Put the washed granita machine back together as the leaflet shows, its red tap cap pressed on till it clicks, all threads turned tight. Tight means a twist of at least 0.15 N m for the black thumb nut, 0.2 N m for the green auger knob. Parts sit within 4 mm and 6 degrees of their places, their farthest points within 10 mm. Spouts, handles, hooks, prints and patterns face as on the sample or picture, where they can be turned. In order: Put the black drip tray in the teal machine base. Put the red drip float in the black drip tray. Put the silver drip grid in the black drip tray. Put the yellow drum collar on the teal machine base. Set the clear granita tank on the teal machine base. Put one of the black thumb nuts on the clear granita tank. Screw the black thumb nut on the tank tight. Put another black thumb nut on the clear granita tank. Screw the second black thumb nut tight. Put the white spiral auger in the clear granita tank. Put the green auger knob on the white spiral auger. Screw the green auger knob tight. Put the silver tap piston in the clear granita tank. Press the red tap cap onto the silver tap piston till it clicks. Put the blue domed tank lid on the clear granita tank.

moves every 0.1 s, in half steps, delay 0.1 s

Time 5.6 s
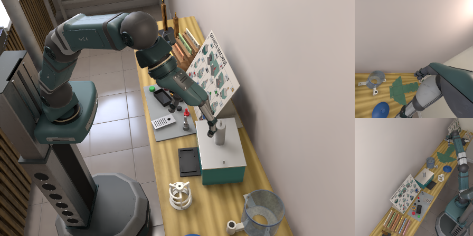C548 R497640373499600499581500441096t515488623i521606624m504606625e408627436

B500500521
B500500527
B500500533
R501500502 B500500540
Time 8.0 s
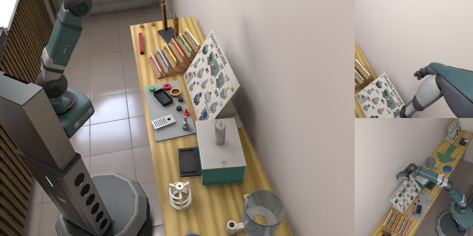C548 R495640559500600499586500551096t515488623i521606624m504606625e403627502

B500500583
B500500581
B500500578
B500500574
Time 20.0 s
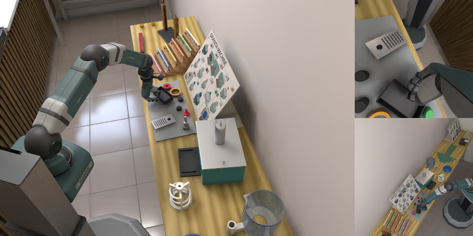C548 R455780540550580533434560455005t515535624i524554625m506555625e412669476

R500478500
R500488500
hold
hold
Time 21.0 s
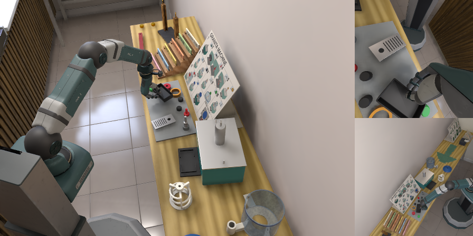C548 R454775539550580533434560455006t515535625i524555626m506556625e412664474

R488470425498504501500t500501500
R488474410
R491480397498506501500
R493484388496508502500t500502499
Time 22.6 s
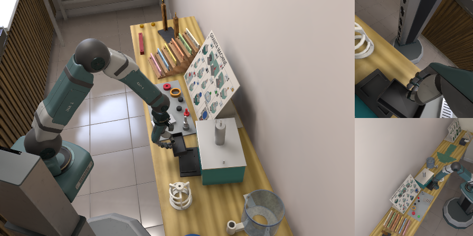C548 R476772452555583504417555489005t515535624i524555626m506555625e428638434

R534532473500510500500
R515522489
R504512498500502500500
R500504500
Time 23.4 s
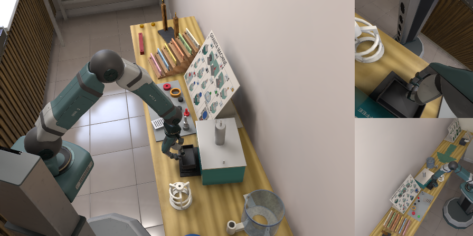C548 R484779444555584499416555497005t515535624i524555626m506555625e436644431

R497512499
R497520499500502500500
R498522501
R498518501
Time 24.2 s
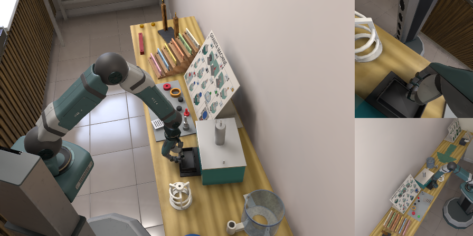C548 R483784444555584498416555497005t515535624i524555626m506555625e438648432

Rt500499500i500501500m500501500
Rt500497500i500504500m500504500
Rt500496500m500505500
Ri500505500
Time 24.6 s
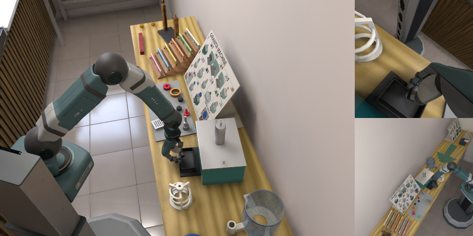C548 R483784444555584498416555497007t515534624i524556626m506556625e438648432

Rt500499500i500505500m500503500
Rt500501500i500503500
hold
hold
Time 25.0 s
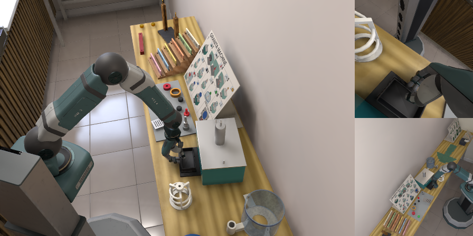C548 R483784444555584498416555497014t515532624i524561626m506561625e438648432

R500494500
R500488500
R500472500
R499458503t500495500i500504500m500505501
R499438509501510497500
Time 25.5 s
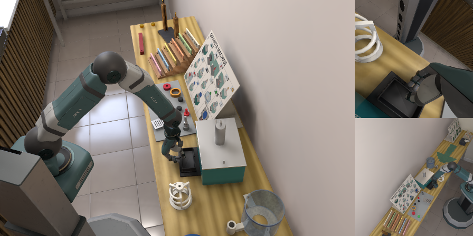C548 R483780444555584498416555497014t515532624i524561626m506561625e435644431

R500424522501522493500t500496500m500504500
R504428544503540488500i500502500
R505442563506558484500
R507460573511568485500
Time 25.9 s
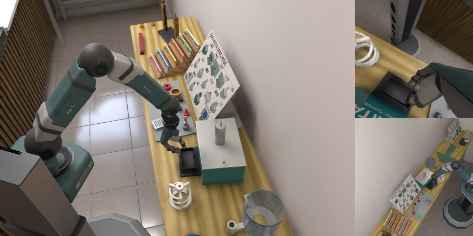C548 R484766450559580488421560515023t515528624i524565626m506566625e427636432

R509472572515572485500
R508482570518572486500
R508486570519572490500
R508490570522572491500
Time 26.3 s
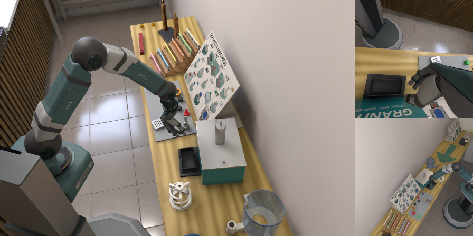C548 R485760462556577469443563552023t515528624i524566626m506566625e424636435

R510494570525572492500
R510496565526570495500
R510498563529570496500
R510500563532570497500
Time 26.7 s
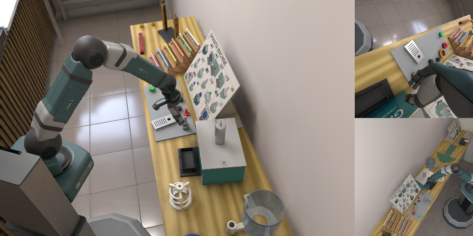C548 R487759477538582456486552585023t515528624i524566626m506566625e424638440

R509502561532568499500
R511504561534568503500
R510506559536568504500
R509510557537566506500
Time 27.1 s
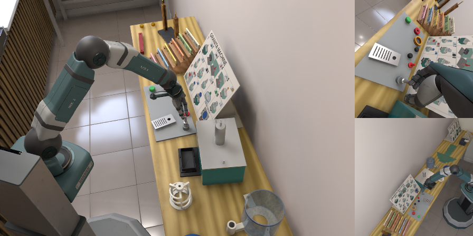C548 R488759488520590461525534591023t515528624i524566626m506566625e424640443

R509512553540564507500
R509514553541564509500
R509518553543562510500
R507522553544560512500
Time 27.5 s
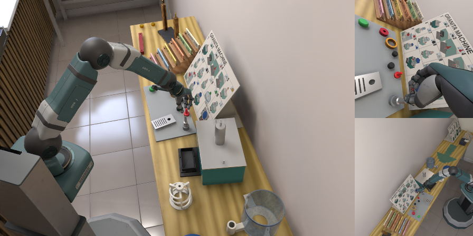C548 R490762500501598483564513576023t515528624i524566626m506566625e426643446

R506528550544558512500
R505534543540550513500
R506540534533540512500
R502534521522524506500
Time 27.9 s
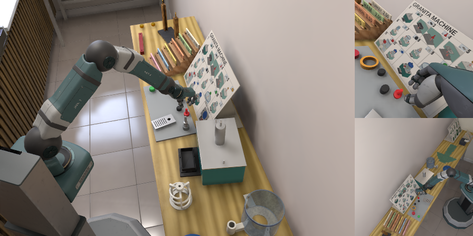C548 R491768512491599514588501547023t515528624i524566626m506566625e428649450

R502524510512512502500
R499512503
hold
hold
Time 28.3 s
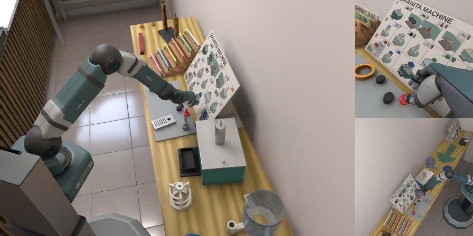C548 R491773515490596526593500536023t515528624i524566626m506566625e430654452

hold
hold
R501512497
R501524497
R501534497
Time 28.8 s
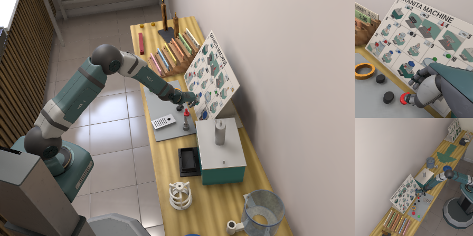C548 R491774515491596526593500536023t515528624i524566626m506566625e430654452

R499534498
R500526500
R500516500
hold
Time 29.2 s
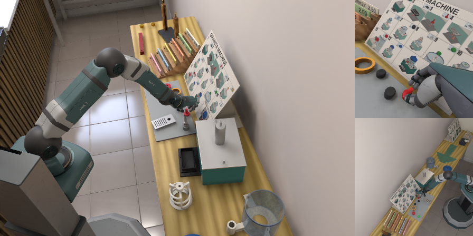C548 R492780515490596526593500536023t515528624i524566626m506566625e432659454

hold
Rt500506500i500494500m500496500
hold
Ri500494500m500496500
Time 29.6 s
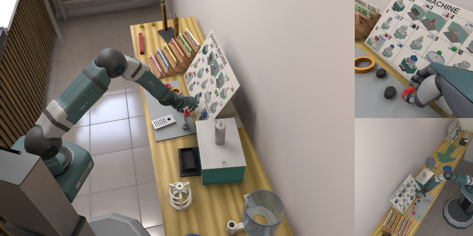C548 R492781514491596526593500536019t515530625i524564626m506564625e433659454

Rt500505500i500494500m500496500
Rt500504500i500494500m500496500
Rt500505500i500494500m500496500
Rt500505500i500493499m500495500
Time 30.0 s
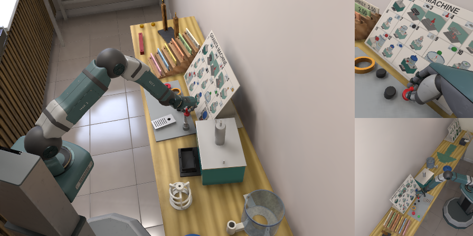C548 R492781514491596526593500536007t515536625i524556626m506559625e433659454

Rt500500499i499499499m500495500
Rm500495500
Rt501506498i499496499m500500499
Rt501509498i499495499
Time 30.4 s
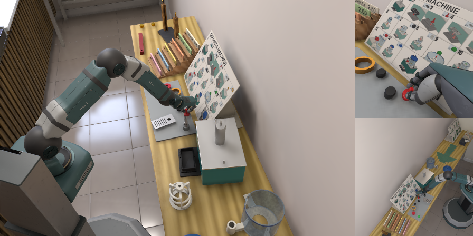C548 R492781514491596526593500536006t515534624i524555626m506555626e433659454

hold
Rt501507499m500499500
Rt501505499m500498499
hold
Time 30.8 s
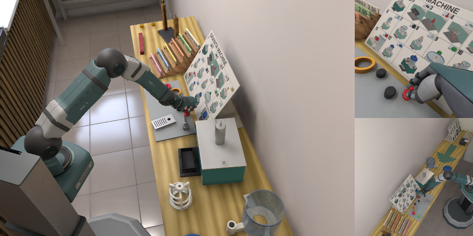C548 R491781514491596526593500536004t514537625i524555626m506558625e433659454

hold
R500496500
R500488500
R500474500
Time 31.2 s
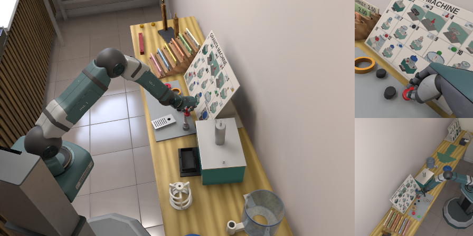C548 R491780514490596526593500536004t514537625i524555626m506557625e432659454

R497460497
R489446485
R478438468500502500500t502506498
R465438448500504500500
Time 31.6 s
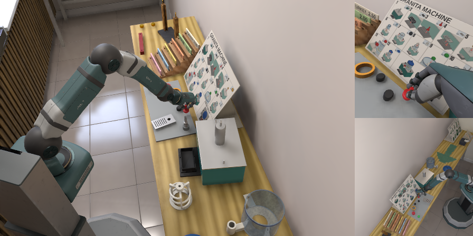C548 R490771512491596526593499536004t514537625i524555626m506557625e430653452

R458446431499506503500m500497499
R455458415498508501500t501507498
R456468401498510501500
R463478388500514500500
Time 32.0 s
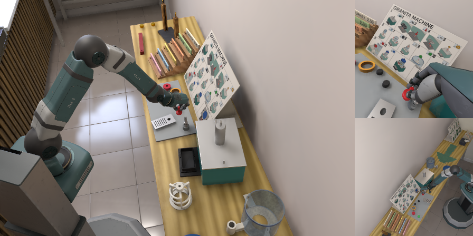C548 R480760495492596526595500530004t514537624i524555626m506557625e421636440

R474486378500518500500
R489498372498522501500
R503506368499526503500
R521512370498530501500
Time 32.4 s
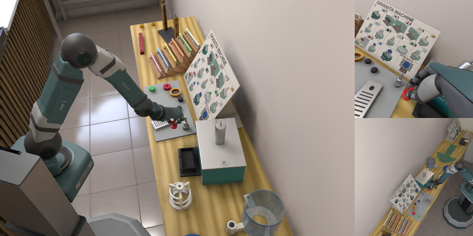C548 R477759473495596527598499518004t514537624i524555626m506557625e419630432

R537518371498530501500
R549530379498530501500
R554538388498530501500
R552542408500524500500
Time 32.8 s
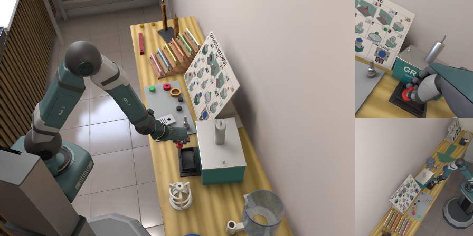C548 R484763448501596528600500497004t514537624i524555626m507557625e424631422

R543542434499516498500
R527536460499510498500
R513526479
hold
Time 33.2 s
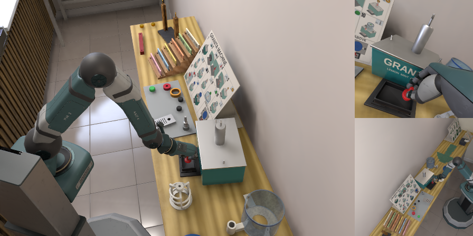C548 R492771437504596528599500486004t514537624i524555626m507557625e433637418

hold
hold
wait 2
R500508500
R500518500
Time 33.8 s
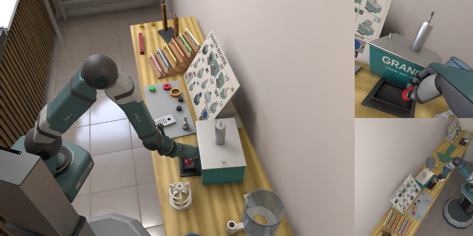C548 R492772437504596527599500486004t514537624i524555626m506557625e434638417

R500526500499498498500
R497530499497496497500
R497528499498496496500
R499522498
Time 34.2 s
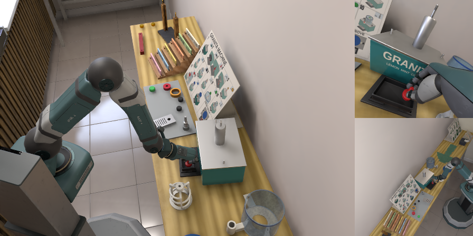C548 R492776436505596526599498488004t514537624i524555626m507557625e438642418

R500514500t502506499
R500508500500500500500
R500504500
Rt502505499i499496499m500498499
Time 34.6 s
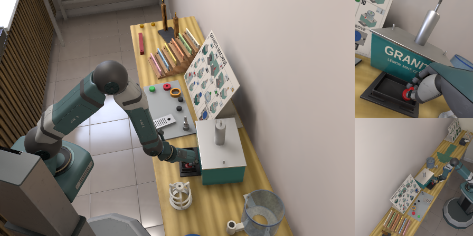C548 R492780436506596526599497488004t515537625i524555626m506557625e440645418

Rt500502500i500499500m500499500
Rt500499500i500501500m500501500
Rt500496500i500504500m500503500
Rt500494499i500507500m500506500
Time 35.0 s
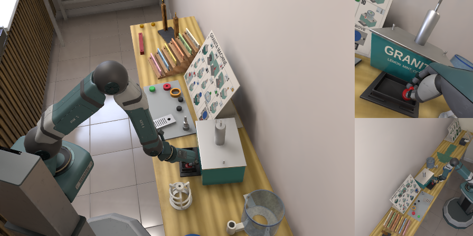C548 R492780436506596526599497488005t515536625i524555626m507557625e440645418

Rt500491499i500513500m500511500
Rt500494499i500509499m500507500
Ri500505499m500503500
Rm500499500
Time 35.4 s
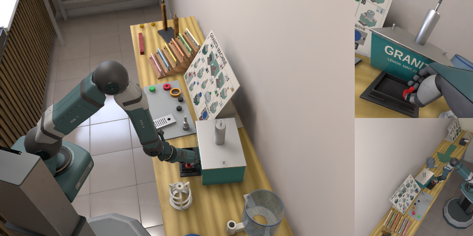C548 R491780436506596526599497488023t515528624i524566626m507566625e441645418

Ri500499500
hold
hold
R500482500
R500460500
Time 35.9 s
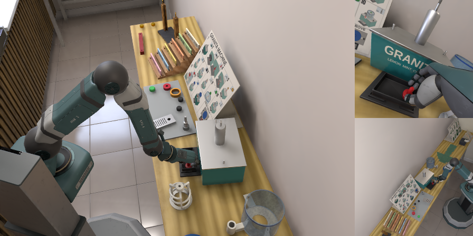C548 R492779436506596526599497488023t515528624i524565625m507565625e440644418

R498434501
R498418501
R500410500
R500410500
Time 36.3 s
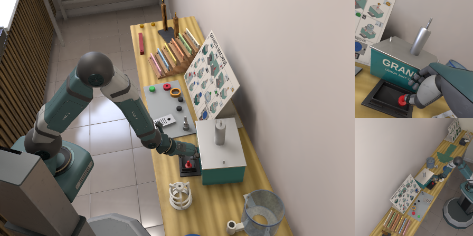C548 R491766436506596526599497488022t515528624i524565625m506564625e432636417

R500424500
R501446502
R501472502
hold
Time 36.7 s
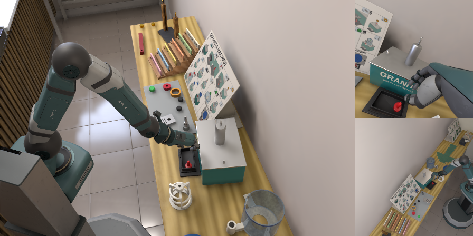C548 R491752436506596526599497488022t515528624i524565625m507565625e419626414

hold
R500500500
hold
Rt500496501i499506501m499497498
Rt500484503i497519503m499485486
Rt500470501i496530501m499477467
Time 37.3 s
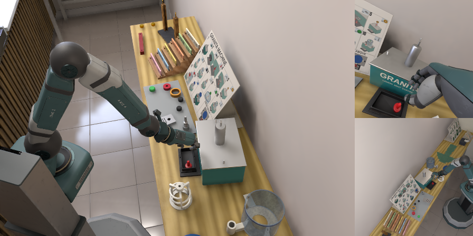C548 R491751436506596526599497488025t515526624i524568626m506563624e418625414

Rt501468499i494531498m500481459
Rt500473496i494523495m500492467
Rt500485497i495513496m501501480
Ri497505498m501502491
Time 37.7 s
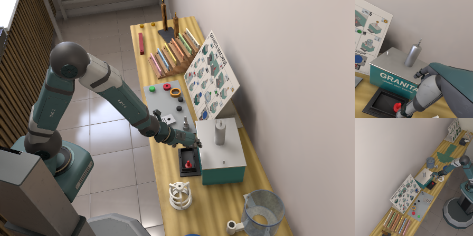C548 R491751436506596526599497488065t515492624i517602625m506542581e418625414

hold
hold
R500490504498498501500t501506501i500494501
R496482510496492500500t501511501i500489502
R487478531489478500500t500508501
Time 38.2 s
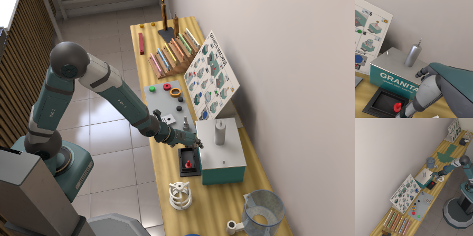C548 R491750437505597525599498489067t515491624i515602624m506544575e416624414

R479480552480462500500t500506500i500492501
R474490572473450498500i500497500
R468504583470442495500t500506501i500494501m500500497
R463514587471438493500t500503500i500498500m500500499
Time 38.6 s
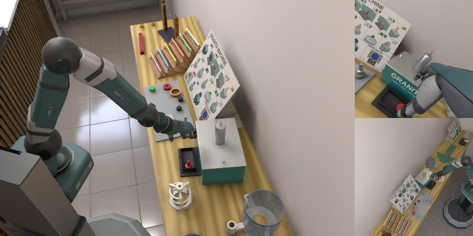C548 R487747447501599511598497518054t515499624i515593625m507544575e413623418

R463520587472438490500t500504500i500497500
R461524588475438487500t500499500i500503500
R460528589475438482500t500491500i500510500
R457532588476438480500t500486499i500515498m500500501
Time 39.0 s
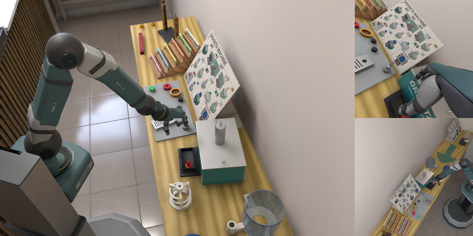C548 R481751461507600494584498555050t515503624i515590626m507544574e413625424

R456536586479438476500t500499500i500501500
R455540584482440473500t500504500i500496500
R455544582483442470500t500505500i500496500
R456548580487444469500t500503500i500502499
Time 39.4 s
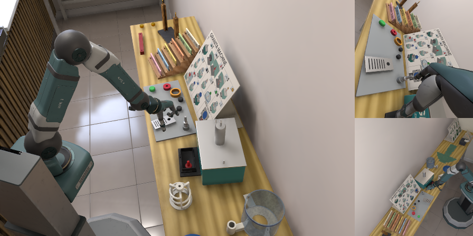C548 R472759480531594486547498588056t515498625i515593627m506544574e416631438

R457550577488446466500t500503500i500504498
R459554572491450465500i500505498
R462558564495456463500t499500500i500508498
R469556550500466470500t500504500i500503499m500500498
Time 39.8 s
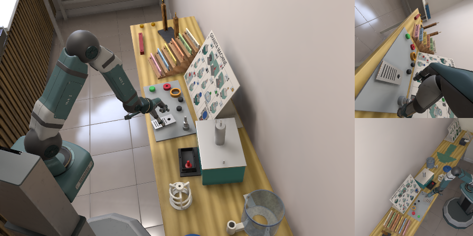C548 R466768494554584493514499599053t515500625i515593627m506544574e417638448

R478552535501476478500t500501500i500504499m499500500
R487538521501488487500i500502499
R493524509500494496500m500500501
R497512503
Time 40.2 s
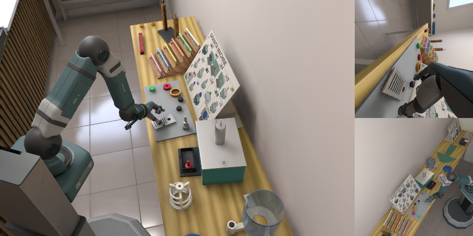C548 R462778502568573503496499600052t515502625i515594627m506544574e420650459

R498504501
hold
Rt500501500i500506499
Rt500504500i500503499m500500497
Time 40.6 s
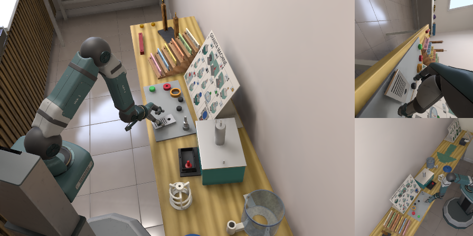C548 R462779502568573504495499600052t515502625i515593627m506544574e421652460

Rt500499499i500503498m499500500
Rt500499500i500502499m500500501
Ri500504498m500500502
hold
hold
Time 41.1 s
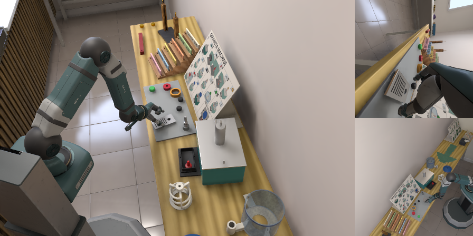C548 R462779502568573504496499600053t515501625i516594627m506544575e421652460

Rt500499500i500506498
Rt500504500i500504499m500500499
Rt500505500i500503499m500500497
hold
Rt500497500i500506499m500500501
Ri500505498
hold
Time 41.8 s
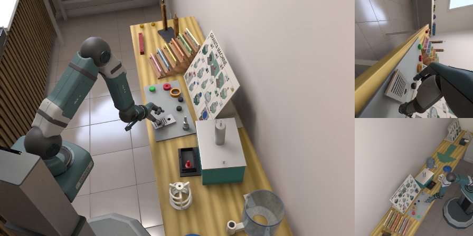C548 R462779502568573504496499600050t515504625i516594627m506544573e421652460

hold
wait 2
R500510500i500507498
R500520500t500505500i500503499m500500498
R500528500t500506501i500501500m500500497
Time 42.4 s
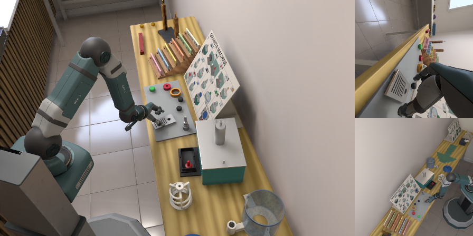C548 R462780502568573504496499600053t515501625i516594627m506544574e421652460

R500528500t500506500
R500522500t500504500i500501500m500500497
R500514500t499500499i499504498m500500502
Rt499501499m500500503
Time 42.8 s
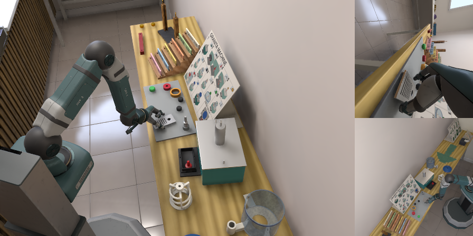C548 R462785502568573504496499600047t516507625i516594627m506544571e423657462

Rt500502499
R500500500t500504500
Rt500505500
Rt500505500i500504498
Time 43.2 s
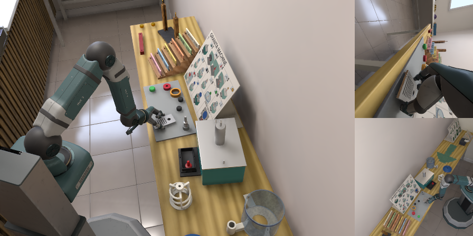C548 R462786502568573504496499600045t515509624i515594627m506544574e423658463

Ri500508498
Rt500503500
Rt500503500
hold
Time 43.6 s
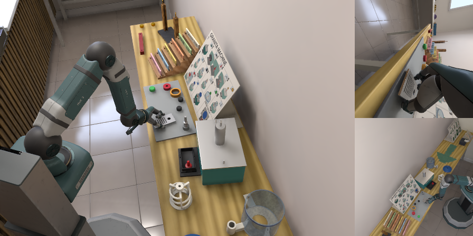C548 R462786502568573504496499600043t515514624i515599626m506544574e423658463

Rt500502500
Rt500502500
hold
Rt500498500
Rt500502500i500496501m500500499
